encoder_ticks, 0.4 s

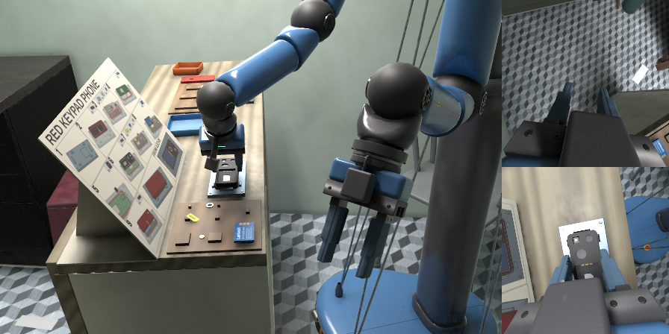R joints -35 34 47 -18 -100 137, 503 -2 36, -9 -43 -90, -98 21 -1, 48. L joints 42 0 118 0 -83 0, 421 525 172, 43 38 -82, 67 -75 0, 43. Torso joints 836. Base. Camera 608 967 592, -14 -85 -50, -98 20 -6
1651,2437,2582,1843,907,3607,48,2527,2049,3391,2051,1102,2044,43,836,0,0,2048

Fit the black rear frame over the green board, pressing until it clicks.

1653,2463,2492,1848,967,3623,45,2522,2058,3380,2046,1101,2048,43,834,0,0,2048
